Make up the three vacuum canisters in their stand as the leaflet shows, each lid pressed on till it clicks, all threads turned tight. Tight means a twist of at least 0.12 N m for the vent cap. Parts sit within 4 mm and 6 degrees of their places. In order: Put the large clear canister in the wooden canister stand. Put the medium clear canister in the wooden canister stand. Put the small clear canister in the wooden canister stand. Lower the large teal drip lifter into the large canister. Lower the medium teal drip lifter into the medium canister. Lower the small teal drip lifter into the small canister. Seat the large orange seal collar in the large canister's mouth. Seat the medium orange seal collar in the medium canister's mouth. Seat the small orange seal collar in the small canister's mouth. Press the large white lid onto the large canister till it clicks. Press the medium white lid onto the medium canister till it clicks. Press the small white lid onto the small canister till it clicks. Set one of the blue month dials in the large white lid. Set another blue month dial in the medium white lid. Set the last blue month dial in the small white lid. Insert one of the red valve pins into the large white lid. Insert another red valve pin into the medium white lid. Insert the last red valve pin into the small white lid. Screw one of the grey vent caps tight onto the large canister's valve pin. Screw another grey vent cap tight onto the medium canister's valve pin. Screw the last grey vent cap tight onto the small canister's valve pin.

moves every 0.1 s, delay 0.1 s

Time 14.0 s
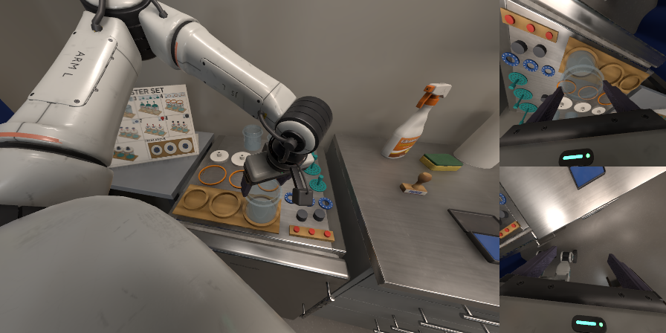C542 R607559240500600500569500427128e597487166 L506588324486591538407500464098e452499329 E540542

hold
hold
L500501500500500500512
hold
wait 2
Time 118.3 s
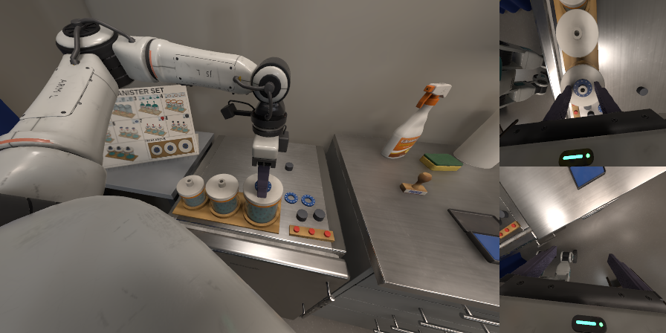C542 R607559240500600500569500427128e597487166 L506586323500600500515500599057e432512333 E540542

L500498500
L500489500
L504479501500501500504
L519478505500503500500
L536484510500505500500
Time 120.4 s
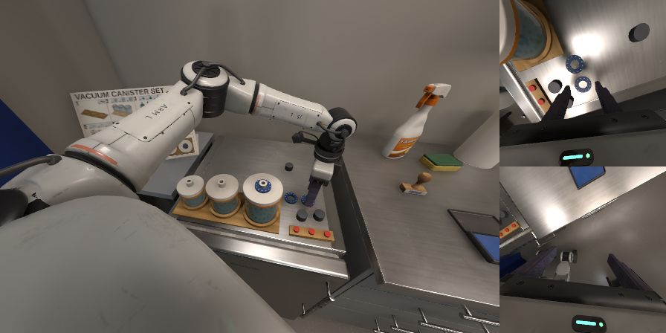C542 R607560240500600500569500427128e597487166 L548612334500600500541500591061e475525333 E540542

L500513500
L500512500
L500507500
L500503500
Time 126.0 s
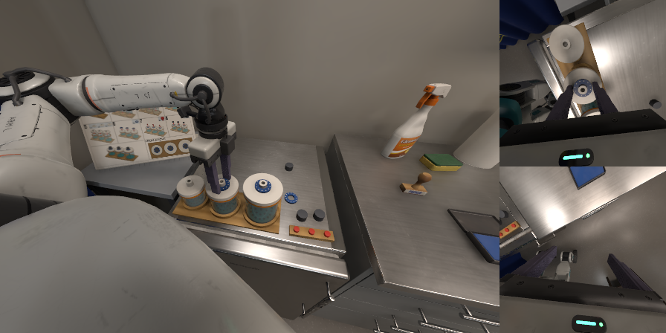C542 R607560240500600500569500427128e597487166 L476591329500600500541500591057e402527323 E540542

L500494500
L501482500500499500500
L511473501500498500504
L528472504500496500500e527474513
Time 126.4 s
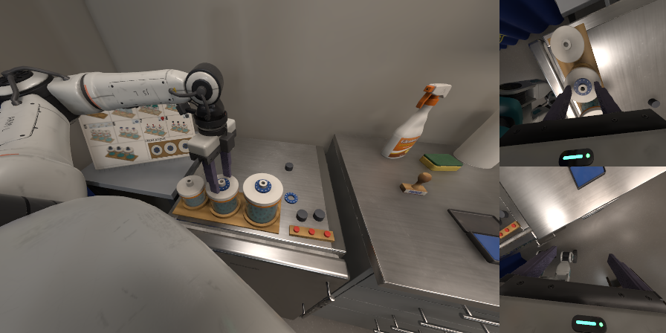C542 R607560240500600500569500427128e597487166 L477587329500600500540500592057e402527323 E540542

L542478506500495500500e539468516
L550487507500495500500
L553494508500495500500
L554497508500494499500
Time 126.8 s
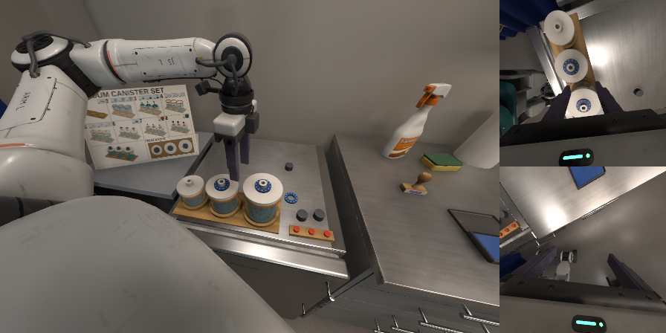C542 R607560240500600500569500427128e597487166 L493578332500600500534500594061e418515330 E540542

L554499508500494499500
L553501507500495499500
L552506507501495499500
L550513508501494499500e548499499
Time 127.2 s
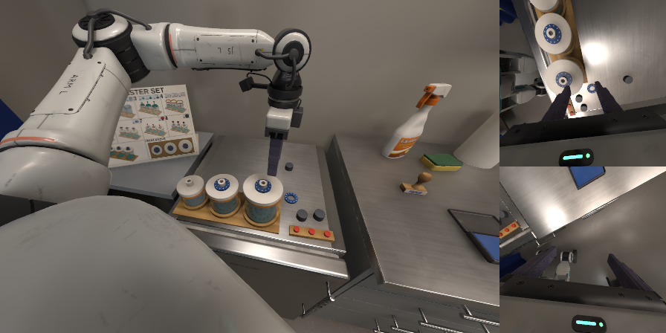C542 R607560240500600500569500427128e597487166 L517577335499600499526501597061e442509334 E540542

L538526506501494499500
L520542504501495499500
L506552502500496499500
L500555501
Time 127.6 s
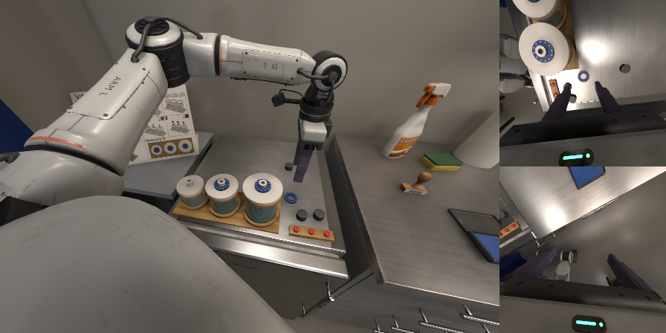C542 R607560240500600500569500427128e597487166 L533588337499600500518500598061e459512334 E540542

L499549500
L500538500501500499500
L500524500e502507501
L500510500
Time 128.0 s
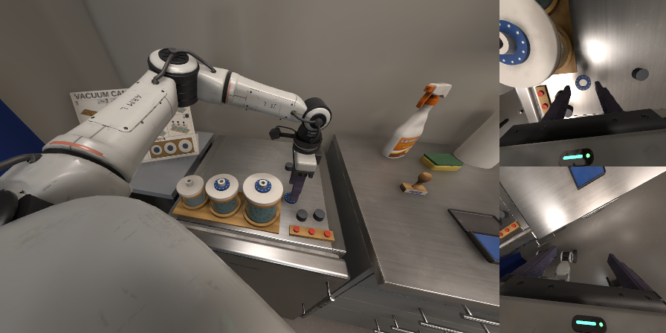C542 R607559240500600500569500427128e597487166 L533609337499600500516500599061e461522336 E540542

hold
hold
L500505501
L500510501
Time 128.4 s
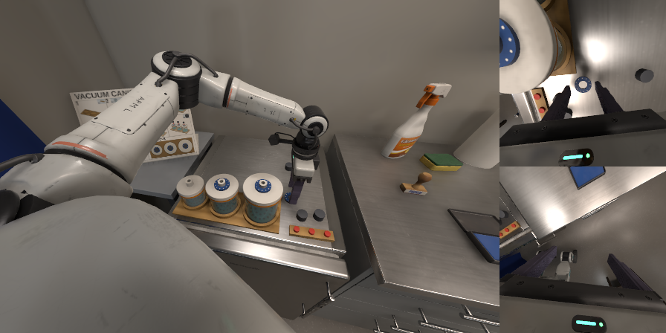C542 R607559240500600500569500427128e597487166 L533612337500600500516500599061e462522336 E540542

L500512500
L500511500
L500508500
L500504500
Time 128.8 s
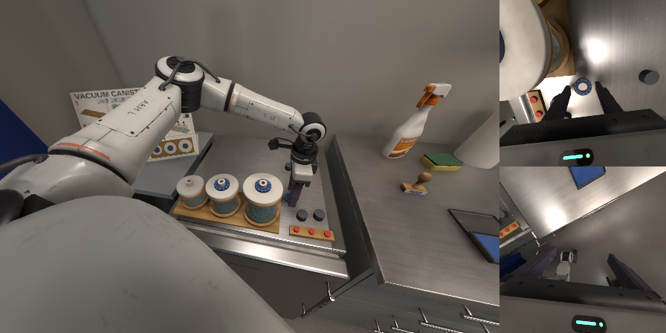C542 R607559240500600500569500427128e597487166 L533616337500600500516500599061e462524336 E540542

hold
hold
L500500500500500500477
hold
hold
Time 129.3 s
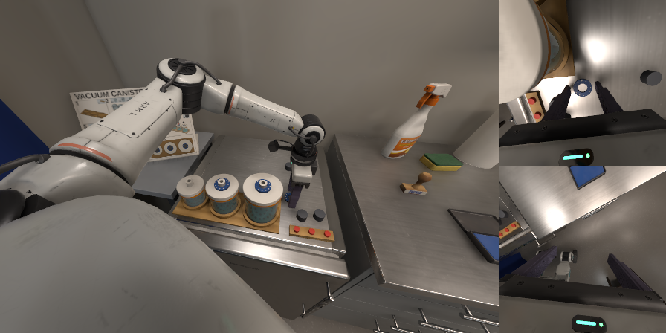C542 R607559240500600500569500427128e597487166 L534617337500600500516500599061e463525336 E540542

hold
hold
hold
L500493500500500500492
L499481500
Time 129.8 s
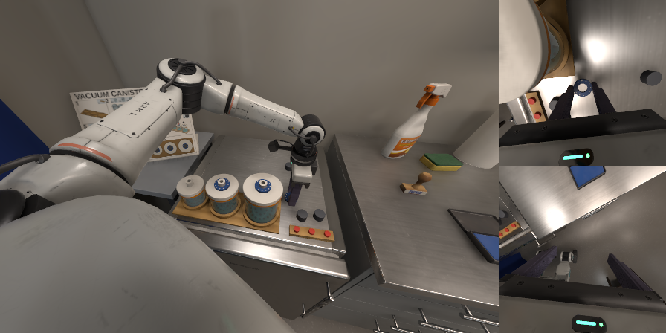C542 R607559240500600500569500427128e597487166 L533617337500600500516500599045e463525336 E540542

L498467500
L497455500
L494449500
L491448500e487475495
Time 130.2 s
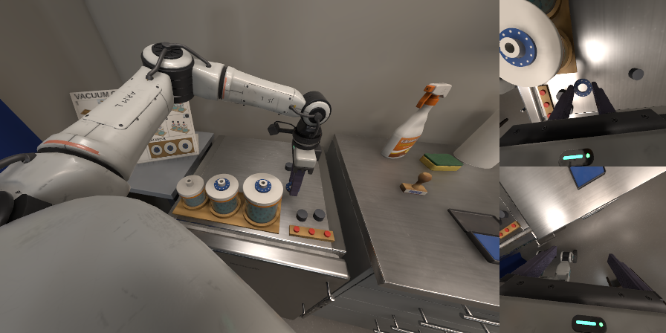C542 R607559240500600500569500427128e597487166 L532601337501600500516500599045e459519336 E540542

L486449499
L480451499
L474455499
L468460499
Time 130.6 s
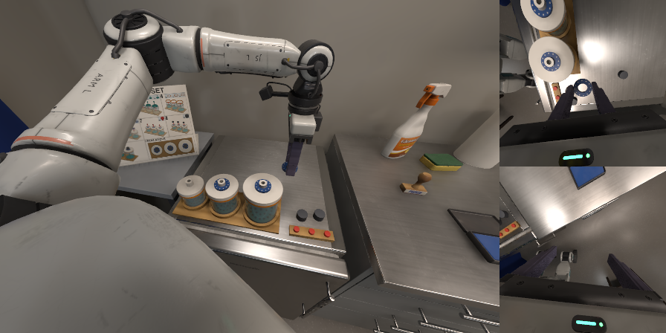C542 R607560240500600500569500427128e597487166 L525579337501600501516499599045e451509334 E540542

L461466499
L455473498
L451482498
L449490498e454508491
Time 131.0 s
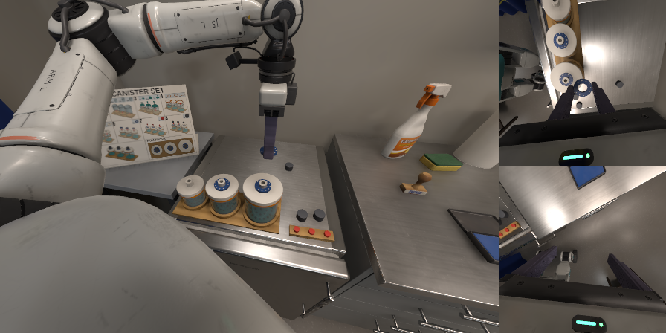C542 R607560240500600500569500427128e597487166 L507564336501600501516499599045e435506332 E540542

L447498499e454513489
L446505499
L447512498
L449517498
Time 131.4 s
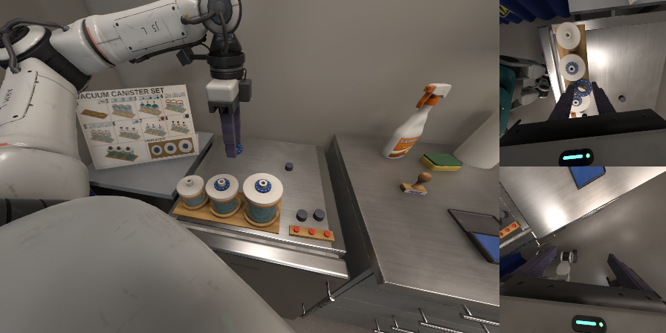C542 R607560240500600500569500427128e597487166 L484564336501600500516499599045e413513327 E540542

L451521499
L453525499
L456531499
L460535499
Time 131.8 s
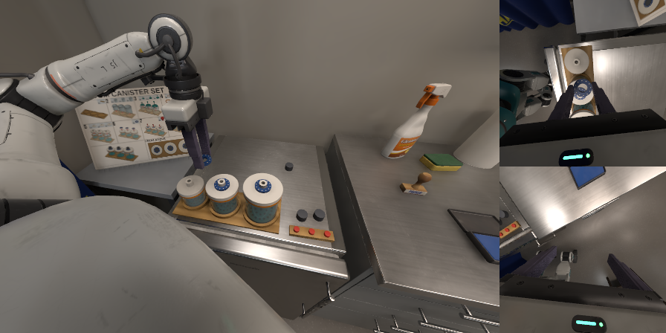C542 R607560240500600500569500427128e597487166 L463574335501600500516500599045e395529318 E540542

L468535499
L480531499
L490522499e494514489
hold
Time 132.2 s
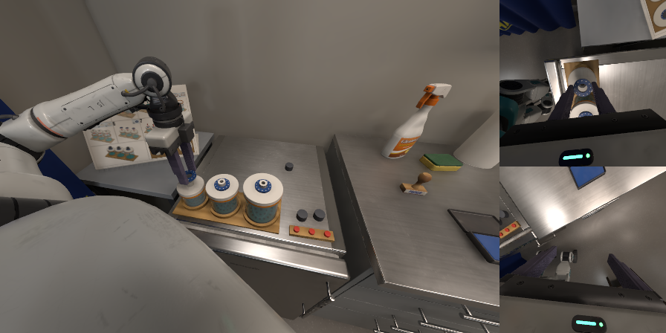C542 R607560240500600500569500427128e597487166 L451589335500600500516500599045e385543307 E540542

L500501500
L500500500
hold
L500501500
L501503500
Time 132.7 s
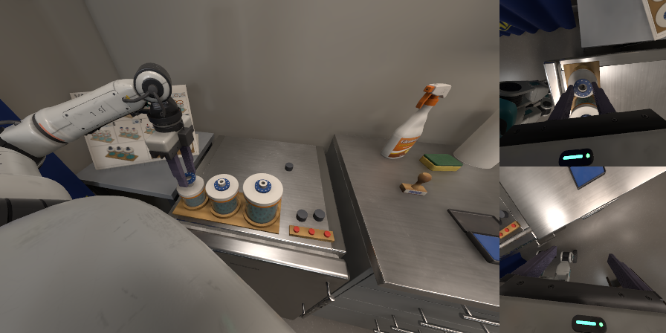C542 R607560240500600500569500427128e597487166 L450590335500600500516500599045e385545306 E540542

L501505500
L500506500
L500507500
L500508500
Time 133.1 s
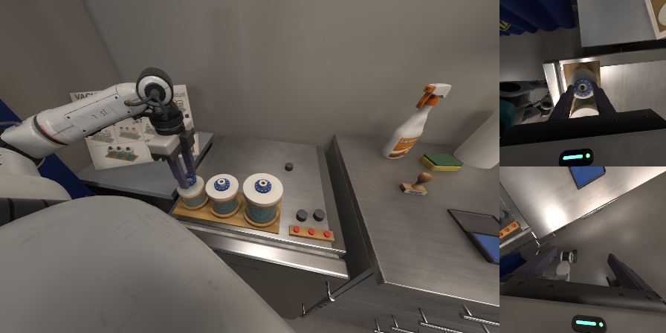C542 R607560240500600500569500427128e597487166 L450592335500600500516500599045e384545305 E540542

L500508500
L500507500
L500506500
hold
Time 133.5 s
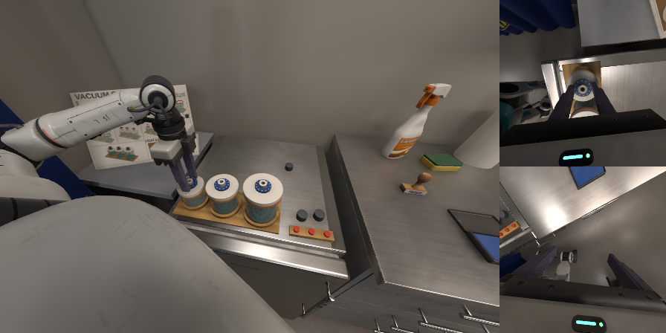C542 R607560240500600500569500427128e597487166 L450596335500600500516500599045e384545305 E540542

L500501500
hold
hold
L500501500500500500512
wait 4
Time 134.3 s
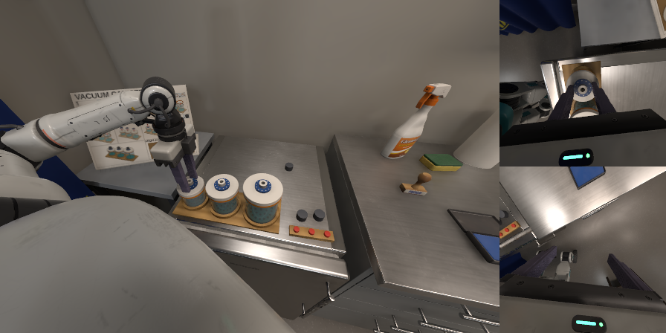C542 R607560240500600500569500427128e597487166 L450596335500600500516500599055e384545304 E540542

hold
L500494500
L501481500
L510470497500500500475
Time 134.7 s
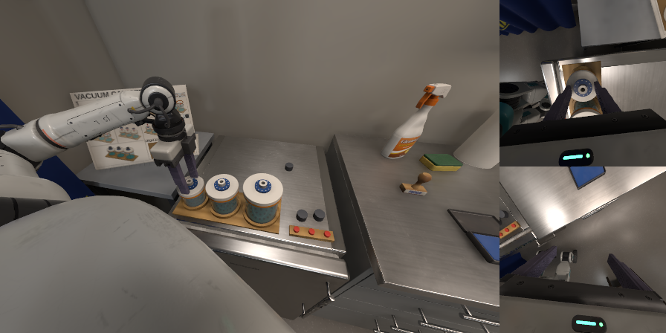C542 R607560240500600500569500427128e597487166 L450595334500600500516500599057e384545305 E540542

L525466492
L537469489
L544476487
L548483485
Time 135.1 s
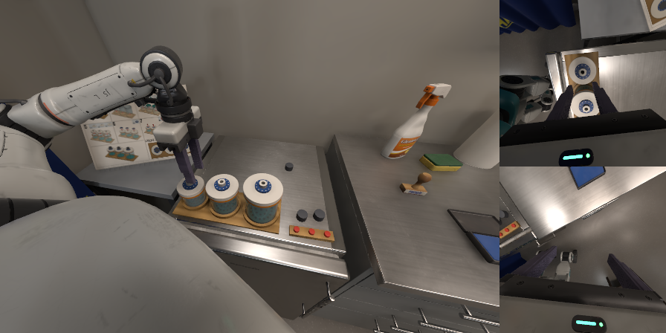C542 R607560240500600500569500427128e597487166 L460581332500600500516500599038e391535314 E540542

L551488484e538461525
L552491483e542461521
L552493484e545464517
L552497484
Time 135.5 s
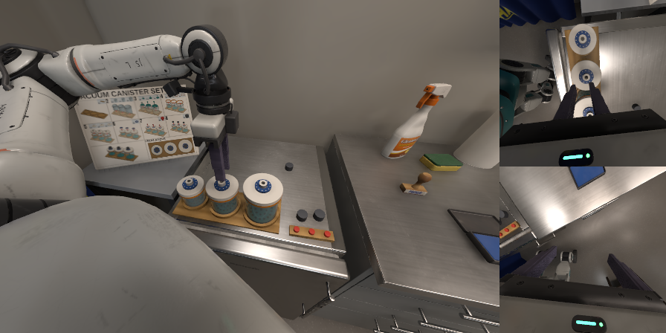C542 R607560240500600500569500427128e597487166 L482575325499600500516500599032e408518325 E540542

L552500484
L552502484
L553504484
L552507484e553487501
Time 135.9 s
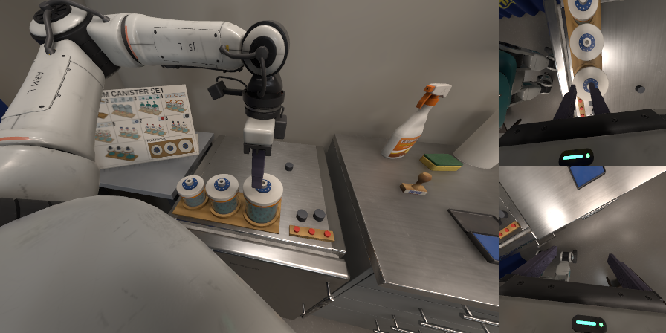C542 R607560240500600500569500427128e597487166 L505574317499600500516500599032e432506331 E540542

L552511485
L551515485
L549519485
L546524487
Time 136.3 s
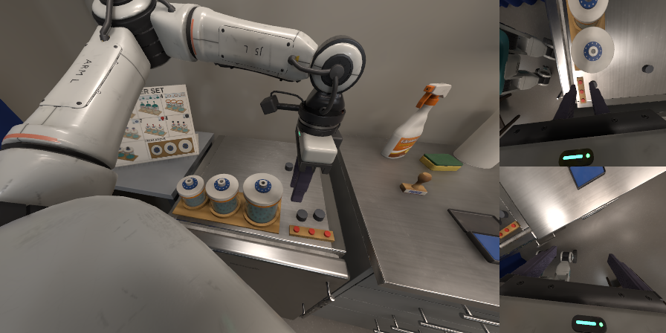C542 R607559240500600500569500427128e597487166 L527579310499600500516500599032e456502330 E540542

L544530488
L538537490e540515492
L530543493
L520543495
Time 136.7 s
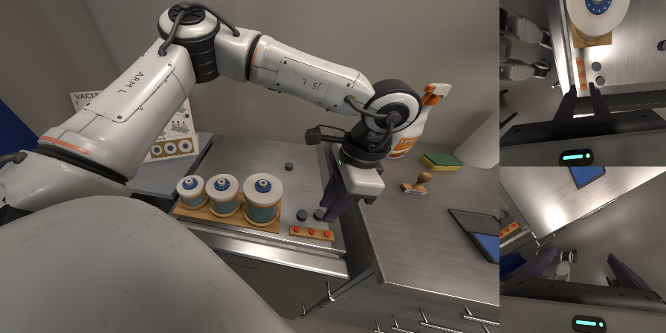C542 R607560240500600500569500427128e597487166 L548594304499600500515500599032e481510326 E540542

L511538498
L505526501
hold
L500502501
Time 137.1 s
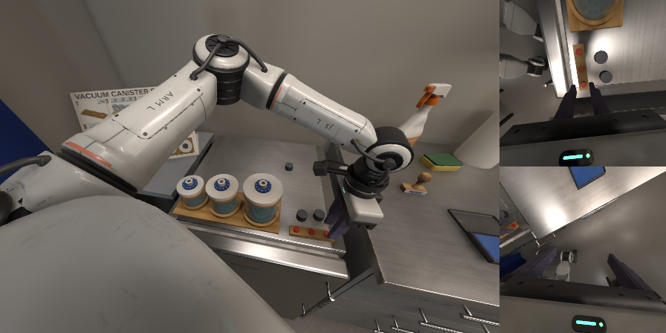C542 R607560240500600500569500427128e597487166 L552607302499600500516500599032e485516326 E540542

hold
hold
L500506500
L500511500
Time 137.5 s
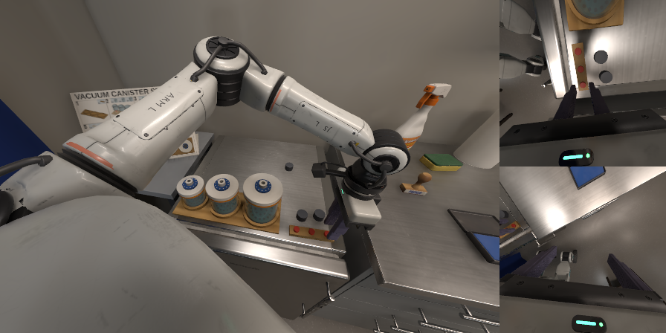C542 R607560240500600500569500427128e597487166 L552608302500600500516500599032e485516326 E540542

L500513501
L500512501
L500508500
L500504500
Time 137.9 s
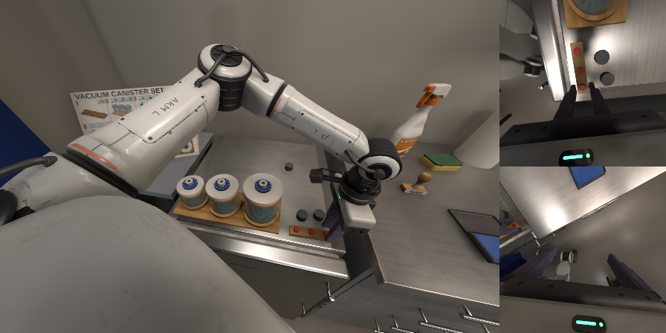C542 R607560240500600500569500427128e597487166 L552613303500600500516500599032e486519326 E540542

hold
hold
L500500500500500500478
hold
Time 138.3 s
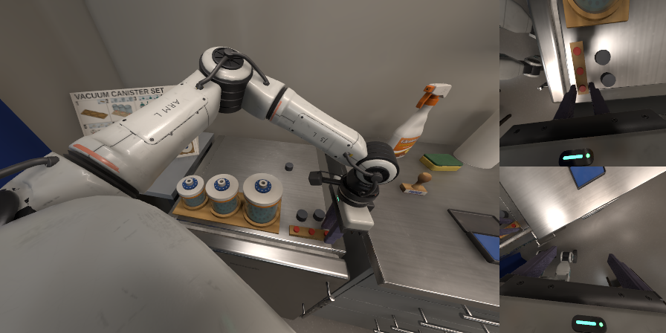C542 R607560240500600500569500427128e597487166 L552614303500600500516500599032e486520326 E540542

hold
hold
L500498500
L500488500
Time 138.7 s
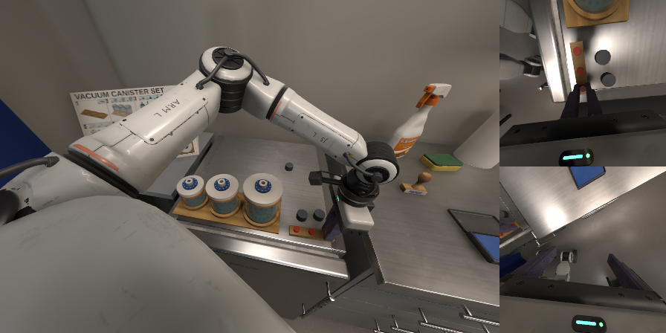C542 R607560240500600500569500427128e597487166 L552614303500600500516500599015e486520326 E540542

L498476501500500500494
L490464504
L482457508
L473458511e467476506
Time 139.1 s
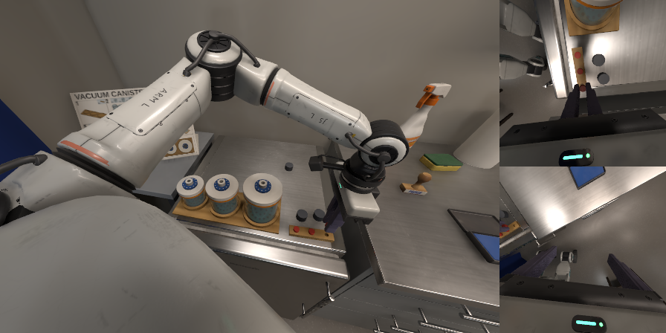C542 R607560240500600500569500427128e597487166 L549602304500600500516500599015e482514327 E540542

L467462514e461478506
L463466517
L460470518
L457474519
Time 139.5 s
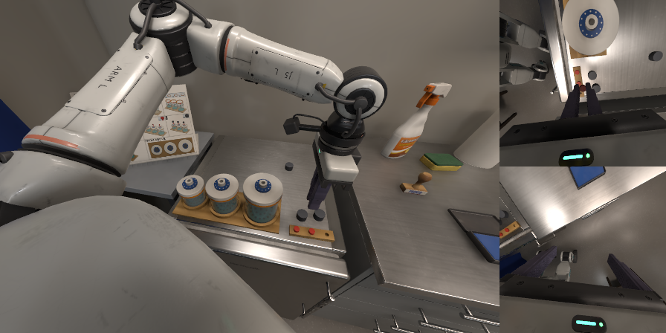C542 R607559240500600500569500427128e597487166 L534585311501600500516500599015e465505330 E540542

L456477520
L455481520
L455487520e453502498
L464499516e464506498
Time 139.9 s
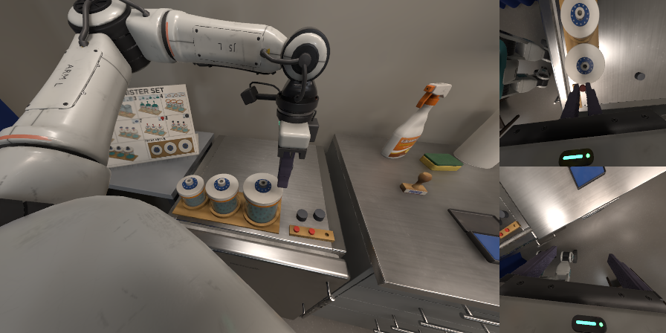C542 R607559240500600500569500427128e597487166 L515575319501600500516500599015e443504332 E540542

L476508510
L488508505
hold
hold
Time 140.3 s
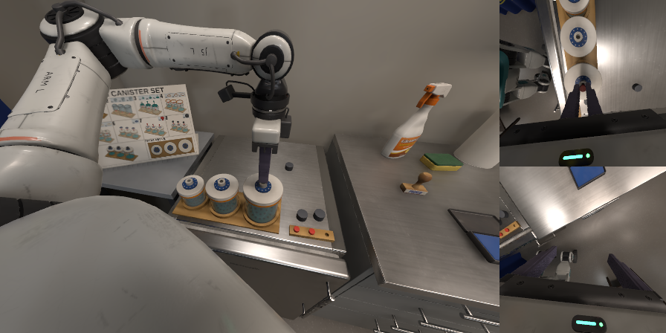C542 R607559240500600500569500427128e597487165 L506577323500600500516500599015e431507331 E540542

hold
L500499501
L499499501
L499503501
L500507500
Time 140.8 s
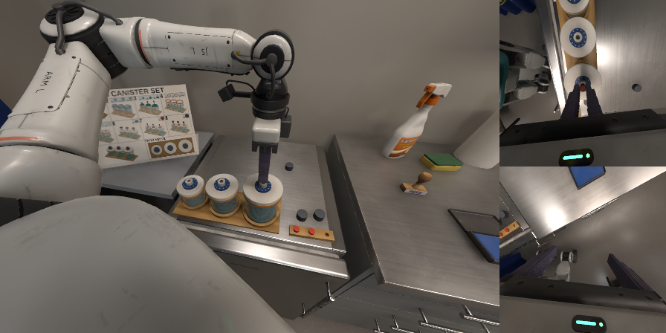C542 R607559240500600500569500427128e597487166 L506577323500600500516500599015e431507331 E540542

L500509500
L500508500
L500505500
hold
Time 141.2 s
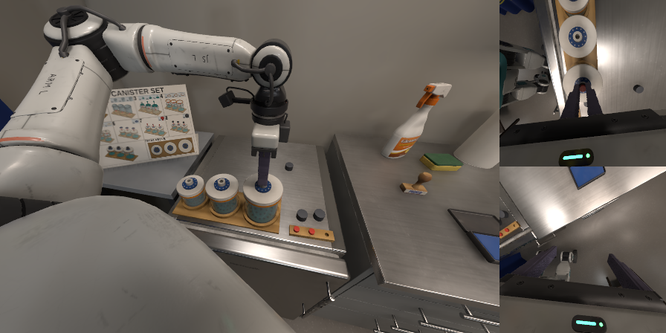C542 R607559240500600500569500427128e597487166 L506580323500600500516500599015e431509332 E540542

hold
hold
L500500500500500500512
hold
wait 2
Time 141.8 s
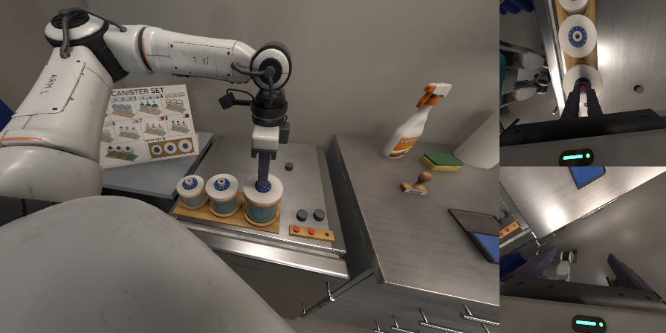C542 R607559240500600500569500427128e597487166 L506581323500600500516500599019e431509332 E540542

hold
hold
L501495500
L502485499
L511481494500500500504
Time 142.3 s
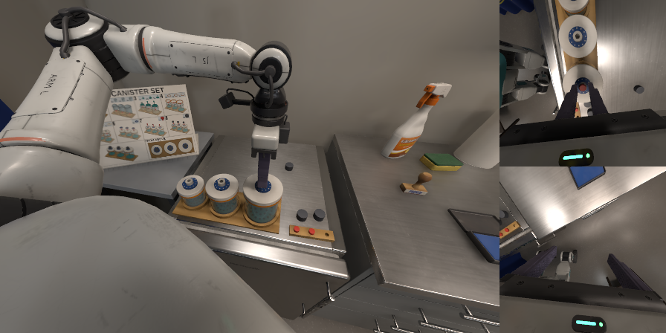C542 R607559240500600500569500427128e597487166 L506580323500600500516500599027e431509332 E540542

L527486485
L538497480e541485499
L541508478e545489498
L540517479e545497498
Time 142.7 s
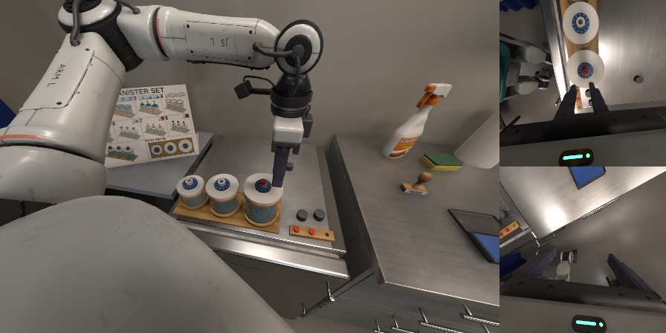C542 R607559240500600500569500427128e597487166 L516574318500600500516500599031e443503331 E540542

L538524480e543503498
L534531482e540508498
L529536485e536512498
L524541488
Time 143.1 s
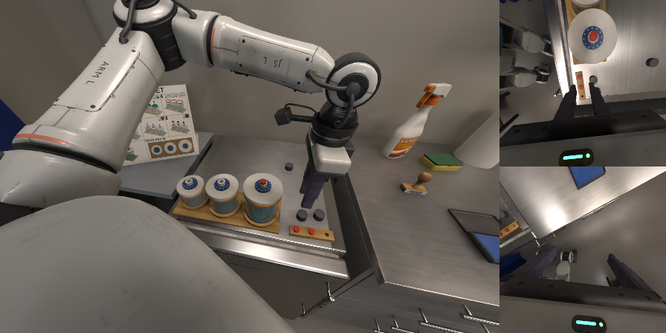C542 R607559240500600500569500427128e597487166 L534586308499600500516500599031e467505330 E540542

L518544491
L511541495
L505532498
L501520499
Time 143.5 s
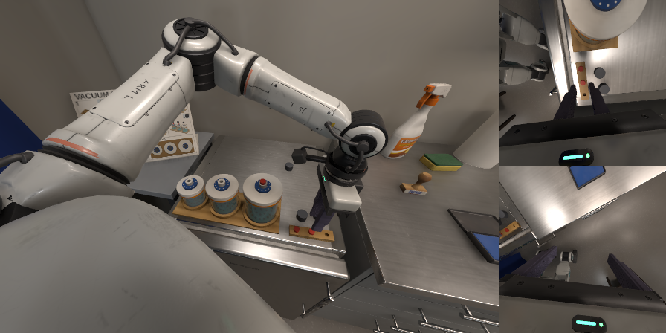C542 R607560240500600500569500427128e597487166 L541603304499600500516500599031e475512330 E540542

L500508500
L500502500
hold
hold
L500506500
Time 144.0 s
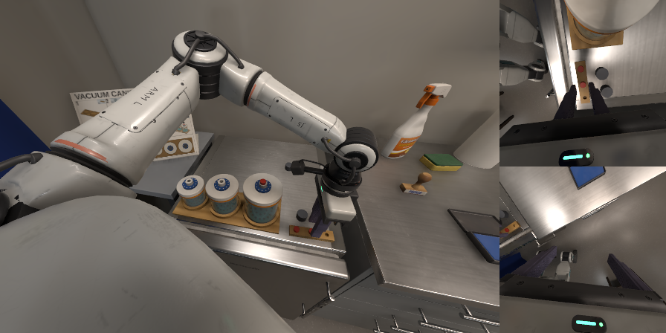C542 R607560240500600500569500427128e597487166 L542608304500600500516500599031e476515330 E540542

L500511501
L500513501
L500512500
L500508499
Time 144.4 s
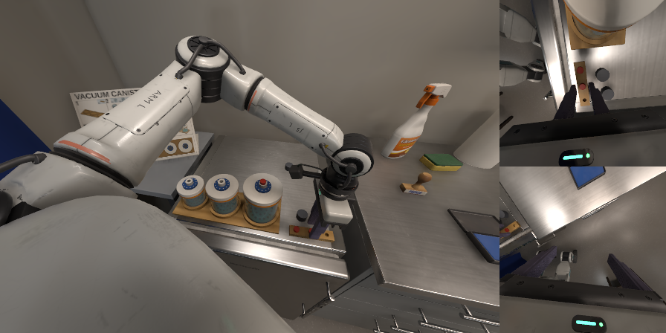C542 R607560240500600500569500427128e597487166 L542612305500600500515500599031e477517330 E540542

L501504500
hold
hold
L500500500500500500478
